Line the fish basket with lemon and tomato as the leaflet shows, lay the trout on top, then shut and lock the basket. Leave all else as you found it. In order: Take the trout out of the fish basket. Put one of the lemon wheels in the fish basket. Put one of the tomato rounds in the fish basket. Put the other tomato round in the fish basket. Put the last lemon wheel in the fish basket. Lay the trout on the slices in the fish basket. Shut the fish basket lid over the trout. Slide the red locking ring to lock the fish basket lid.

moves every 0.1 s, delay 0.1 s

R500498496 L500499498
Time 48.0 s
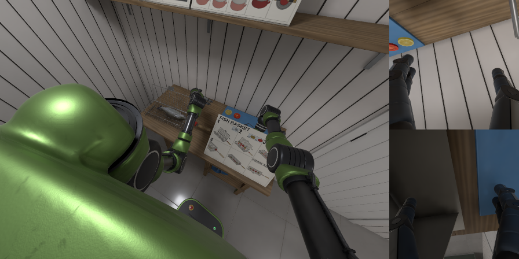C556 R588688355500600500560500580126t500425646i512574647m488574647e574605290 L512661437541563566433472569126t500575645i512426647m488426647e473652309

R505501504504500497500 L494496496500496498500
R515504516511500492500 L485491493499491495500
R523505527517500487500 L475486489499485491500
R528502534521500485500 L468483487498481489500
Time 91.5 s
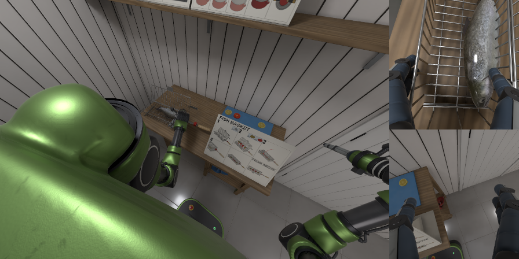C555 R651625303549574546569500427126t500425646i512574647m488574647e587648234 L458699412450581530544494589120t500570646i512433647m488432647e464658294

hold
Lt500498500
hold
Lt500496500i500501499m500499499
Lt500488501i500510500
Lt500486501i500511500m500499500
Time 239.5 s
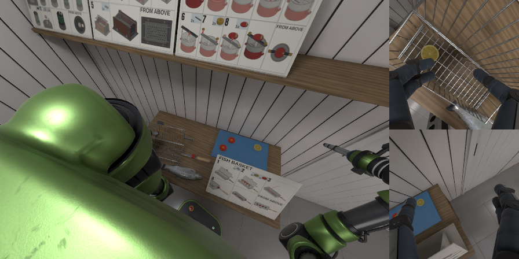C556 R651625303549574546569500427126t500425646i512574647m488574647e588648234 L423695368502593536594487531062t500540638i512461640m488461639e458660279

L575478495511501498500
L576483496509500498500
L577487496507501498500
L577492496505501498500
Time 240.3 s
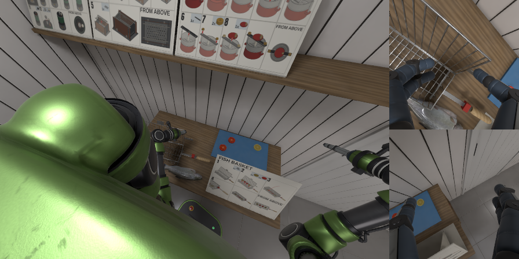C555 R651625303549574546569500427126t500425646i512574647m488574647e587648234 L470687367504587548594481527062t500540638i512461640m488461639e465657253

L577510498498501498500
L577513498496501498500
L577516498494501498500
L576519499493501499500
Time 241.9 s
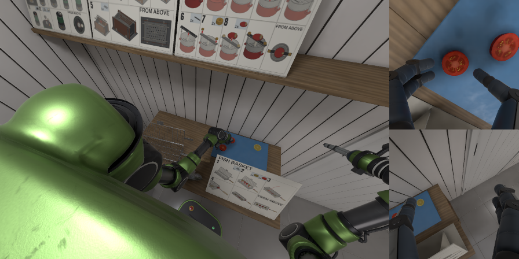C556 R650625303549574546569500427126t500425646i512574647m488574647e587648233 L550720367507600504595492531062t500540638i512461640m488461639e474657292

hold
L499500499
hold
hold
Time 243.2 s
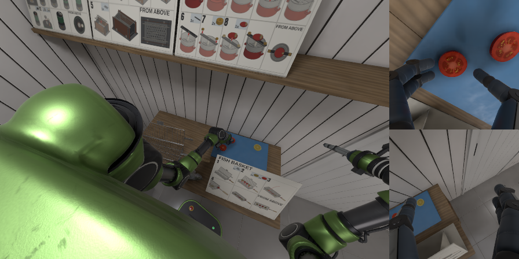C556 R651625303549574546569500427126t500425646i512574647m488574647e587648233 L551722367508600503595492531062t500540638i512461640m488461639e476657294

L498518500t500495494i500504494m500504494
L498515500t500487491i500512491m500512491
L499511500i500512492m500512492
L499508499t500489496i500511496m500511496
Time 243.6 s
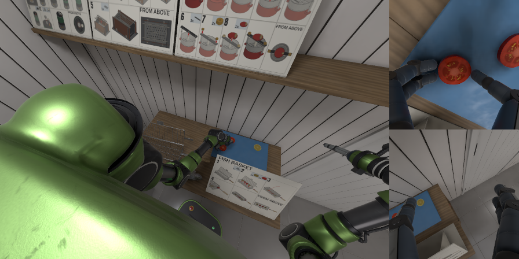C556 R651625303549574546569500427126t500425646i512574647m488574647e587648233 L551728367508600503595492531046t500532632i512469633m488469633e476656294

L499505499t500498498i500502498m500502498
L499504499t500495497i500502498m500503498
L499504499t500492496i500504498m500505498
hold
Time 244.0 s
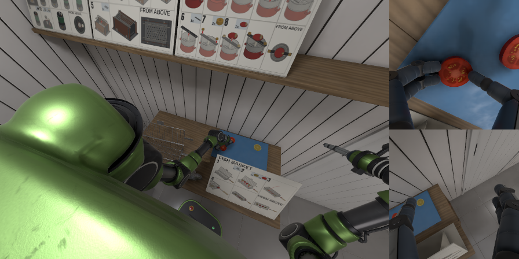C555 R651625303549574546569500427126t500425646i512574647m488574647e587648234 L551729368508600503595491531040t500530629i512473630m488472630e476656295

hold
hold
hold
L496489499501500499500t500493498i500504500m500505500
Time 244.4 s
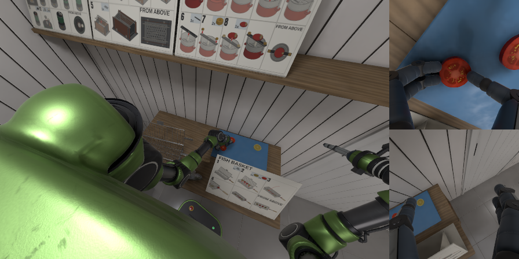C556 R651625303549574546569500427126t500425646i512574647m488574647e587648234 L551729368508600503595491531037t500528629i512474630m488473630e476656295

L493475498504500499500
L484459498510500497500
L473448496517500496500t500494498i500505498m500506498
L461444495521500495500
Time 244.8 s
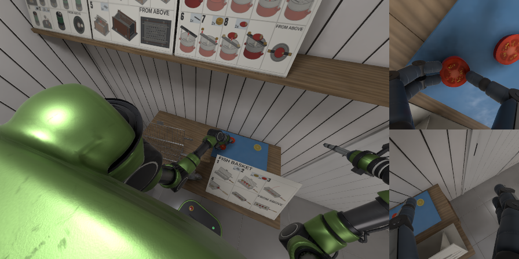C556 R650625303549574546569500427126t500425646i512574647m488574647e587648233 L549722367510599508595488530035t500526628i512474631m488474631e474657291

L452445495522500495500
L446449495521500496500
L441455496519499496500
L436461497517500497500
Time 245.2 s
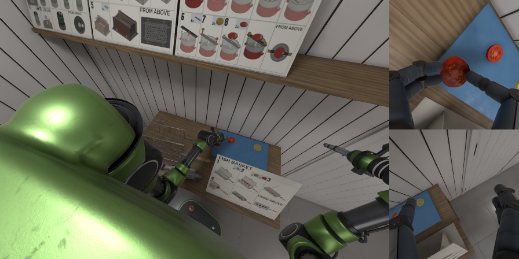C555 R651625303549574546569500427126t500425646i512574647m488574647e587648234 L535706367515594530594477526034t500526629i512475630m488474630e462660277

L432467498515500498500
L430473498513500499500
L428479497510500500500
L427484497507500500500
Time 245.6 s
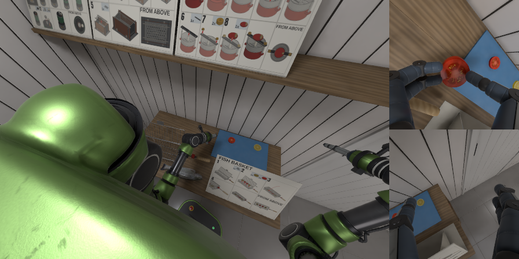C556 R651625303549574546569500427126t500425646i512574647m488574647e587648234 L515696366517588544593471522034t500526629i512475630m488475630e454658261

L426489497505500501500
L426494498
L425498498501500502500
L425502498499500503500
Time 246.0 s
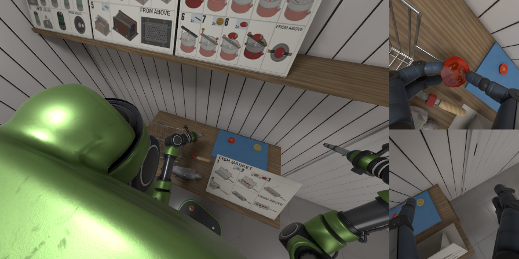C555 R651625303549574546569500427126t500425646i512574647m488574647e588648234 L493692366517586549593470520034t500526629i512475630m488475630e457656250

L425504499497500503500
L425508499495500504500
L425511499492500504500
L425514499490500505500
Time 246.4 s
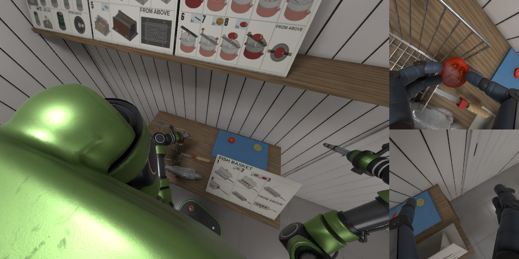C555 R651625303549574546569500427126t500425646i512574647m488574647e587648234 L470694365515587546594473521033t500526629i512476630m488475630e466656251

L425516499488500505500
L426518499486501506500
L427520499485501506500
L428522500483501507500
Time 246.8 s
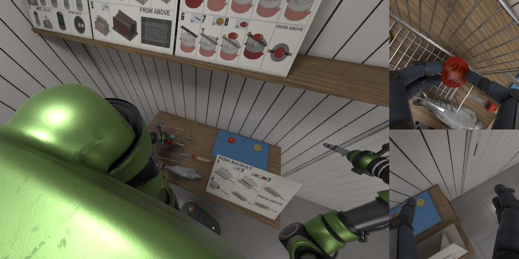C556 R651625303549574546569500427126t500425646i512574647m488574647e587648234 L448699365511593536595480523033t500526629i512476630m488475630e467659263

L429524500481500507500
L435523500481500507500
L445521499482500507500
L463514499487500505500t500494498i500504499m500506498
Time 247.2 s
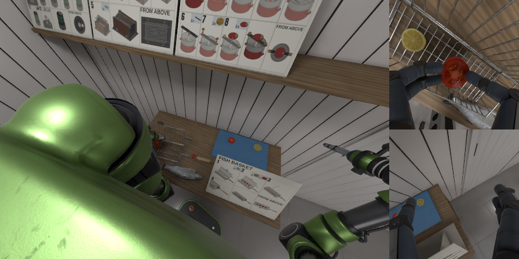C556 R651625303549574546569500427126t500425646i512574647m488574647e588648234 L428706365505598519596490525033t500526629i512476630m488475630e459660278

hold
hold
L497500498
hold
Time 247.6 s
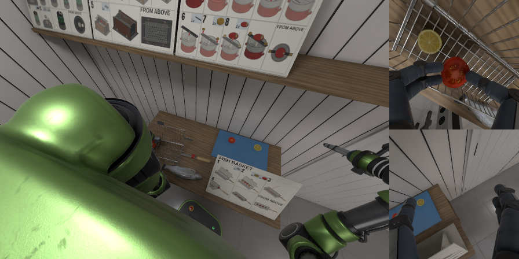C556 R651625303549574546569500427126t500425646i512574647m488574647e588648233 L421709364502599510597496525033t500526629i512476630m488475630e454659284

L499499499
hold
hold
L500513500
L501527500500500501500
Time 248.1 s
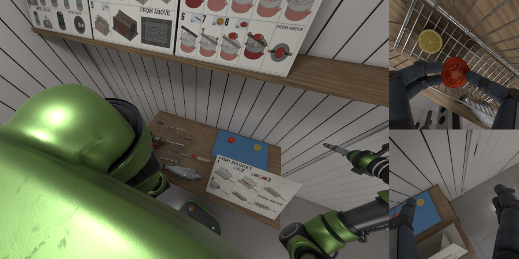C556 R651625303549574546569500427126t500425646i512574647m488574647e588648234 L420709364502600510597496525033t500526629i512476630m488475630e454659285

L501541500
L501546499
L500542499
L500534499t500495499i500503500m500504499
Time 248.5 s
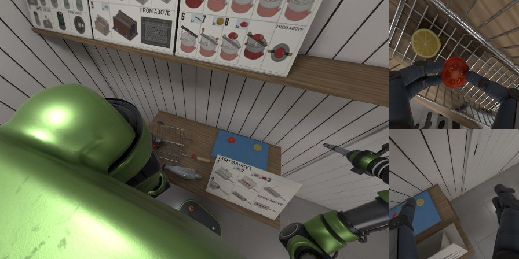C556 R651625303549574546569500427126t500425646i512574647m488574647e588648234 L421719365501600509597497525033t500526629i512476630m488475630e453659285

L499521499500499500500t500498500i500501500m500501500
Lt500501500i500499500m500499500
Lt500502500i500498500m500498500
Lt500504500i500496500m500496500
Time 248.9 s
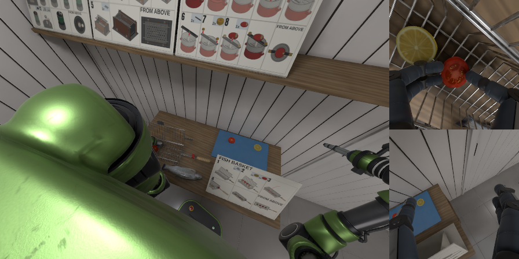C556 R651625303549574546569500427126t500425646i512574647m488574647e588648233 L421728364501600509597497526033t500526630i512476630m488475630e453659286

L500500499t500505500i500495500m500495500
Lt500507503i500492503m500493503
Lt500506503i500493503m500494503
hold
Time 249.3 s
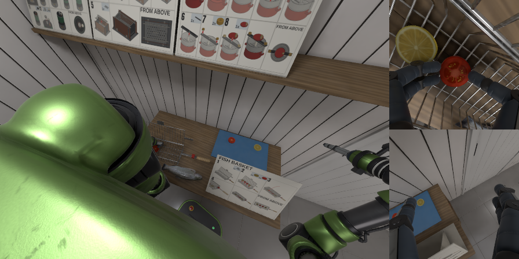C556 R651625303549574546569500427126t500425646i512574647m488574647e588648234 L421728365501600509596497526043t500531630i512471631m488470631e453659286

hold
hold
Li500498501
hold
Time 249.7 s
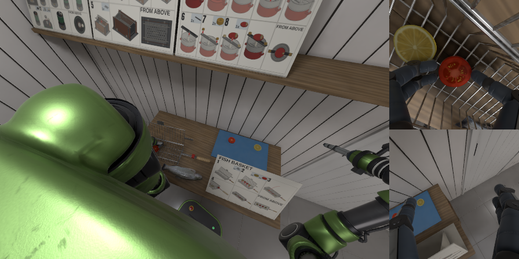C556 R651625303549574546569500427126t500425646i512574647m488574647e588648233 L421728365501600509596497526051t500535632i512467633m488466633e453659286

hold
hold
hold
L500499498
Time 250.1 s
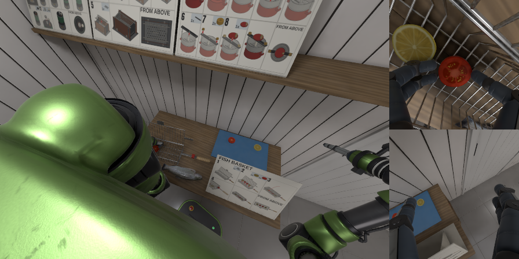C556 R651625303549574546569500427126t500425646i512574647m488574647e588648234 L421728365501600509596497526052t500535632i512466634m488466633e453659286

hold
hold
hold
Li500501500
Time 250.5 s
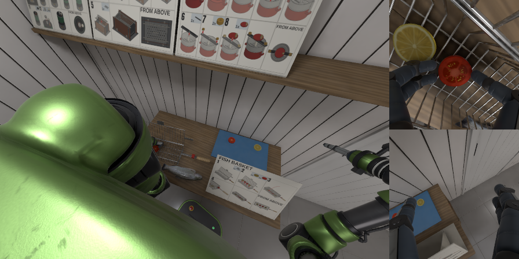C556 R651625303549574546569500427126t500425646i512574647m488574647e588648234 L421728364501600509596497526052t500535632i512465634m488466633e453659285

hold
hold
hold
L500487499t500505505i500496505m500495506
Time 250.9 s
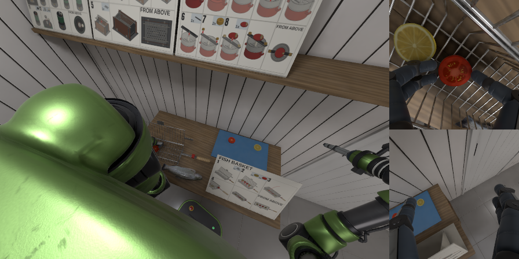C556 R651625303549574546569500427126t500425646i512574647m488574647e588648234 L421728364501600509596497526052t500535632i512466634m488466633e453659285

L500472499t500505506i500495506m500495507
L503453499502500499500
L508440498505500499500m500499502
L520434498511500497500
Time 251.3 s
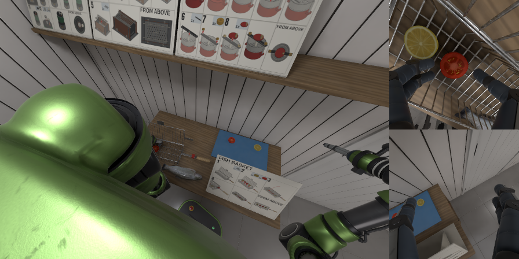C556 R651625303549574546569500427126t500425646i512574647m488574647e588648233 L421719364501599510596496526062t500540638i512461639m488461640e454659284

L533435497517500496500
L547441497520500494500
L557448498521500494500
L564456499519500494500
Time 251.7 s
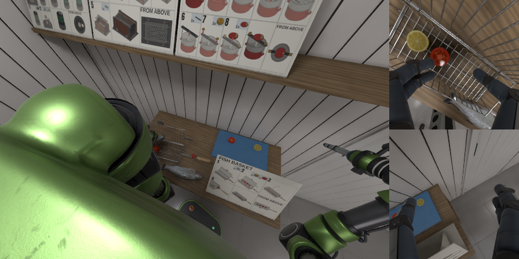C556 R651625303549574546569500427126t500425646i512574647m488574647e588648233 L431700364504596526596489525062t500540638i512461640m488461640e460660277

L569463500517500495500
L573471501515500495500
L575478501513500495500
L577485502510500495500
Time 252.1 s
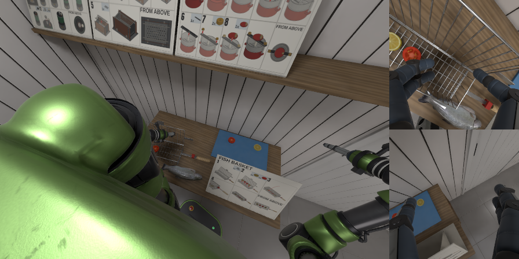C556 R651625303549574546569500427126t500425646i512574647m488574647e587648234 L452689366508590542595481523062t500540638i512461640m488461640e467659263

L577490503508500496500
L578496504
L578501505503500497500
L579505505
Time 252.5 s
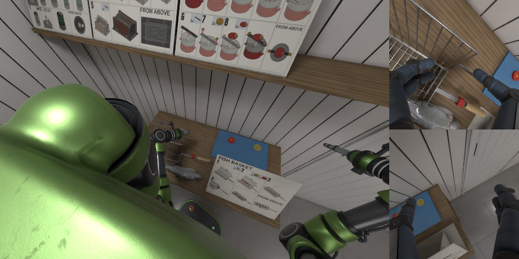C555 R651625303549574546569500427126t500425646i512574647m488574647e587648234 L476686367511587549595476521062t500540638i512461640m488461640e465657252

L579509506500500497500
L578512507498500498500
L578515508496500498500
L577518509495500499500
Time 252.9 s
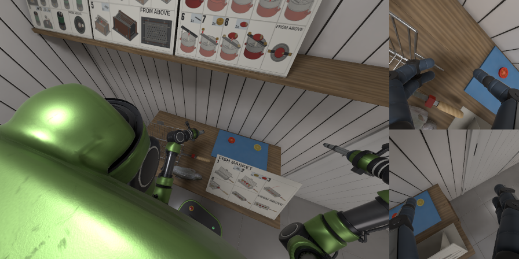C555 R651625303549574546569500427126t500425646i512574647m488574647e587648234 L499689369512587548594475522062t500540638i512461640m488461640e456657254

L577521509493500499500
L576524510492500499500
L575526511490500500500
L574528512489500500500
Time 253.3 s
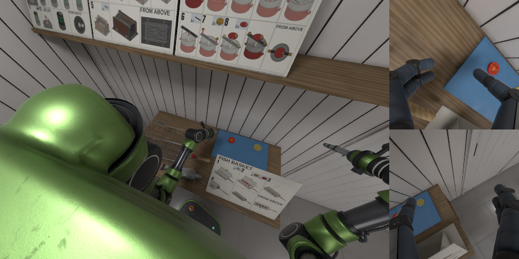C556 R651625303549574546569500427126t500425646i512574647m488574647e587648234 L522695372512590542594476524062t500540638i512461640m488461640e457659268

L573530513488501500500
L571532514486501501500
L569534515484501501500
L568536516483500502500
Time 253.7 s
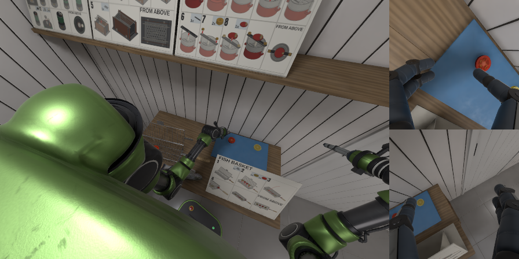C556 R651625303549574546569500427126t500425646i512574647m488574647e587648234 L544705376511595529594481527062t500540638i512461640m488461640e467659284

L565537517482500502500
L559536516482500502500
L550532515483500501500
L533522510488500501500
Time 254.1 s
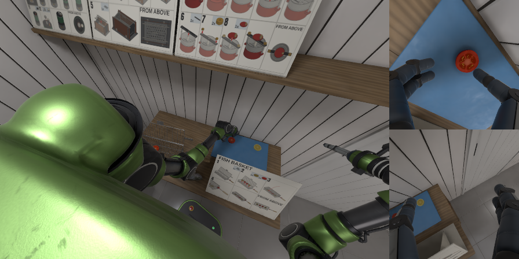C556 R651625303549574546569500427126t500425646i512574647m488574647e587648233 L564717381509599511595488530062t500540638i512461640m488461640e484652303

hold
hold
hold
hold
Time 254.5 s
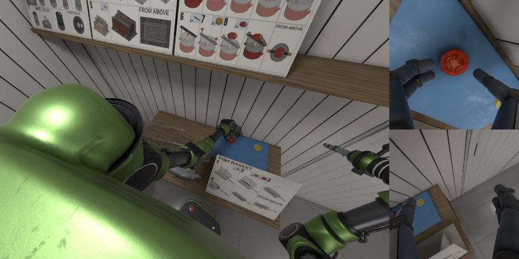C556 R650625303549574546569500427126t500425646i512574647m488574647e587648233 L570721383508600503595492530062t500540638i512461640m488461640e493645313

hold
L500507502500500499500
L500515503
L500519503500499499500
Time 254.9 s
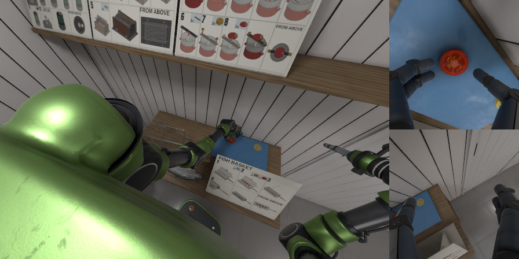C556 R651625303549574546569500427126t500425646i512574647m488574647e587648233 L571722383508600503595491530062t500540638i512461640m488461640e494645313

L499518501t500496494i500504494m500504494
L499514500t500488491i500512491m500512491
L498511499t500488492i500512492m500512492
L499508499t500489496i500511496m500511496
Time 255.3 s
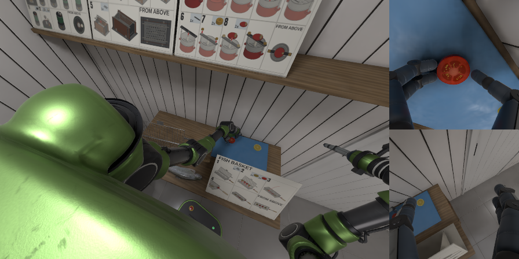C556 R650625303549574546569500427126t500425646i512574647m488574647e587648233 L571728384509600503595491531047t500533632i512469633m488469633e496643315

L499505500t500502500i500497500m500498500
Lt500500499i500498500m500499500
L498504499t500497498i500500499m500501499
Lm500503499
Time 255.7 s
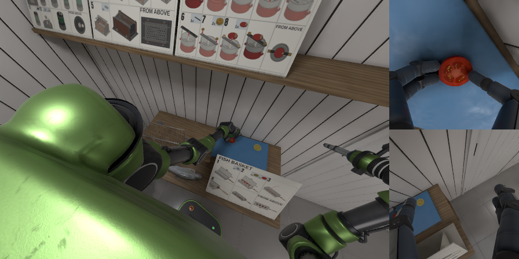C555 R651625303549574546569500427126t500425646i512574647m488574647e587648234 L571729385509600503595490531043t500530630i512470632m488470631e497642317

Lt500492497i500506498m500507498
Li500506498m500507498
hold
L497500498
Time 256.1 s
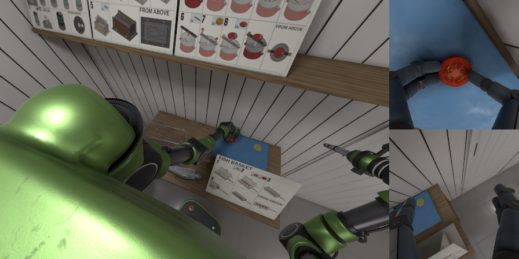C556 R651625303549574546569500427126t500425646i512574647m488574647e587648233 L571729384509600503595490531040t500529629i512473630m488472631e497642317

L496489498501500500500
L493476498504501498500
L486461497511501496500
L476452493517501493500
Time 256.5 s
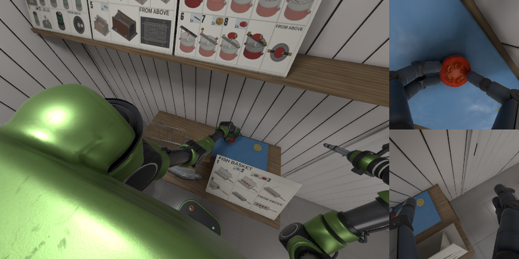C556 R650625303549574546569500427126t500425646i512574647m488574647e587648233 L570726384510599505595489531037t500527628i512473630m488473630e495644314

L463448489521501492500t500494498i500505499m500505499
L452447485523501492500
L443450483522501493500
L437455482520501494500
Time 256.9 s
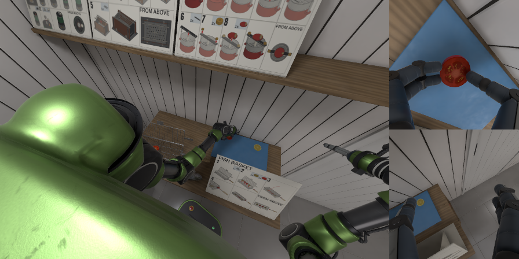C556 R650625303549574546569500427126t500425646i512574647m488574647e587648233 L560711382518595526593476526035t500526628i512474630m488474630e480654299

L433461481517501495500t500493498m500505498
L430466481514502496500
L428472480511502497500
L426476480509502499500i500505499m500505499
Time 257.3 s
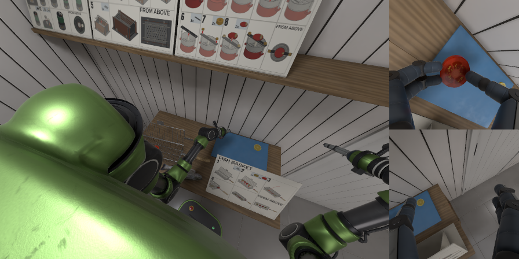C556 R651625303549574546569500427126t500425646i512574647m488574647e587648233 L541699377523588542592466519034t500526629i512474630m488475630e464659281

L425481480
L424485480504501501500
L424489481502501502500
L423493482501501503500
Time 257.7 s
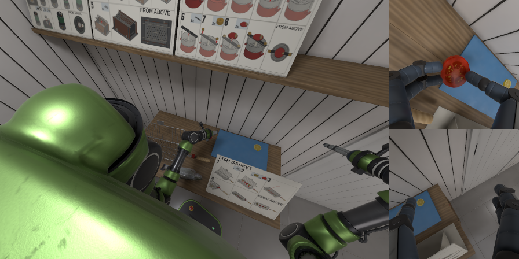C556 R651625303549574546569500427126t500425646i512574647m488574647e587648234 L518693371525585547592465515033t500525629i512475631m488475630e456659264

L423496483499501503500
L423500483498501504500
L423503484495501505500t500493497i500505498
L423506485494501506500
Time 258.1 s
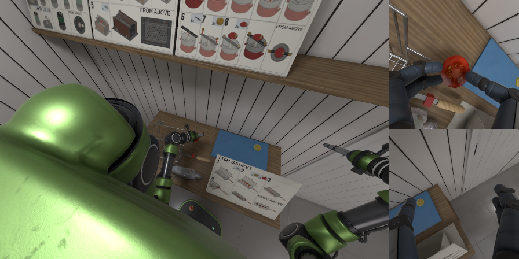C555 R651625303549574546569500427126t500425646i512574647m488574647e587648234 L495692366523586546594468514033t500525629i512475630m488476630e458657253

L423509487492501507500
L423513488490501507500
L423516489487501508500
L424520491485502509500
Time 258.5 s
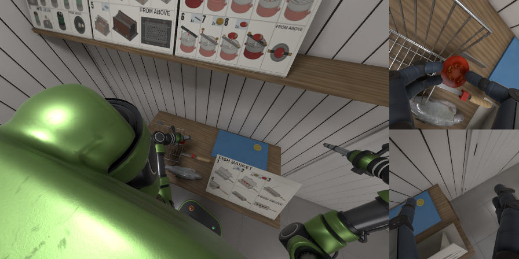C555 R651625303549574546569500427126t500425646i512574647m488574647e587648234 L472695362518590539596475515032t500525629i512475630m488476630e465657253

L425523493483502510500
L427527495482502511500
L433527498482501511500
L443525499483501510500
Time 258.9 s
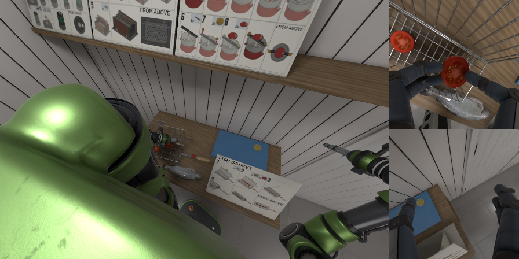C556 R651625303549574546569500427126t500425646i512574647m488574647e587648234 L450702359509597523598487517032t500525629i512476630m488476630e466659265

L460518500487501507500
hold
hold
hold
